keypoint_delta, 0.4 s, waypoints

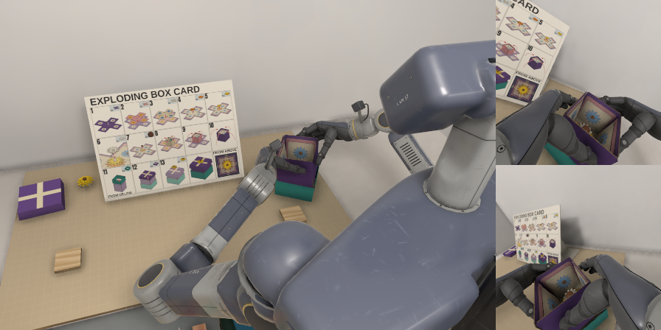R 184 677 889, -69 64 -36, -46 0 89, 96, tips 15 -13 123, 21 99 126, 4 107 125, -13 107 121, -28 104 102. L 130 686 855, 77 42 49, 55 -2 -84, 96, tips 15 12 123, 21 -103 125, 4 -106 126, -12 -107 122, -28 -104 102. Camera 816, 1 64 77, 100 -2 0

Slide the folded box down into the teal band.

R510525506492486494490487493t500500500i500496501m500500500r500500500l500500500 L509506506487516503498515487t501494502i501496498r500500500l500500500
